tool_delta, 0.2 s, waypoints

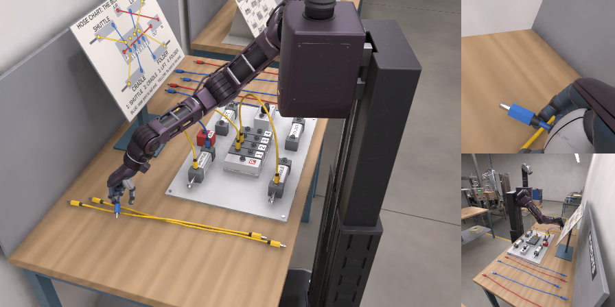R -306 924 904, 10 97 -24, -99 7 -11, 14, tips 13 21 104, 13 59 106, 6 37 62, -9 34 55, -18 34 49. Base. Camera 1839, 0 64 77, 100 1 0

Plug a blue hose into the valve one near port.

R504500478499499500501t499500500i500500500m500500500r500500499l500500500 B500500500
